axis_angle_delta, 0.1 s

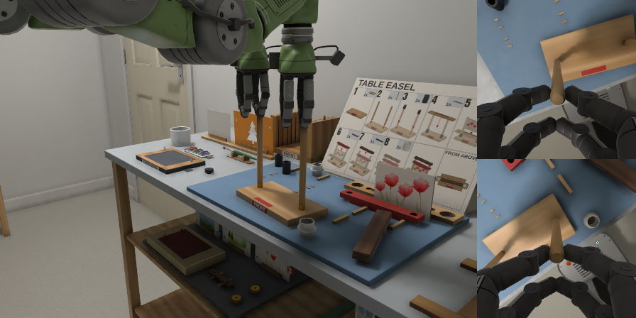R 506 -45 223, -1 0 -100, -61 -80 0, 8, tips 18 -11 146, 18 13 146, -18 4 146, -18 -6 146. L 524 110 223, 0 0 -100, -41 -91 0, 11, tips 18 14 146, 18 -13 146, -18 -6 147, -18 6 147. Base. Camera -61 -593 381, 58 76 -29, 79 -62 -2

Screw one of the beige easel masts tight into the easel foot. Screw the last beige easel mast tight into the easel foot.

right position: 0.0 0.1 0.0; rotation: -0.01 0.03 -1.00 2.0; gripper: 0.0; thumb: 0.0 2.4 -1.3; index: 0.0 -3.2 -1.9; middle: 0.0 -3.2 -2.3; ring: 0.0 3.2 -2.1
left position: 0.0 0.1 0.0; rotation: -0.01 0.03 -1.00 2.0; gripper: 0.0; thumb: 0.0 -2.4 -1.2; index: 0.0 3.3 -2.0; middle: 0.0 3.1 -2.2; ring: 0.0 -3.2 -2.2
base: 0.0 0.0 0.0
